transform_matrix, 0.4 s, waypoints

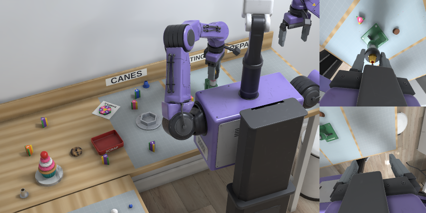R 334 -350 307, 0 0 -100, 0 -100 0, 94. L 427 -50 150, 0 1 -100, 68 -73 0, 44. Base. Camera -1050 679 1377, 72 -24 -65, -33 -94 -2
right matrix: 1.000 0.000 0.001 0.334 0.000 -1.000 0.001 -0.350 0.001 -0.001 -1.000 0.307; gripper: 0.094
left matrix: 0.730 0.684 0.002 0.427 0.684 -0.730 0.006 -0.050 0.005 -0.003 -1.000 0.150; gripper: 0.044
base: 0.000 0.000 0.000

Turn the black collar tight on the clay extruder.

right matrix: 1.000 0.000 0.000 0.334 0.000 -1.000 0.001 -0.349 0.000 -0.001 -1.000 0.307
left matrix: 0.973 -0.232 0.005 0.427 -0.232 -0.973 0.002 -0.051 0.004 -0.003 -1.000 0.150; gripper: 0.032
